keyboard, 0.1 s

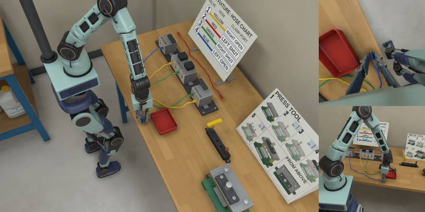R -74 1297 845, 0 100 -1, -97 0 -23, 22. Camera 1319, 1 81 58, 100 -1 0

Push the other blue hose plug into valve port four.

> x22
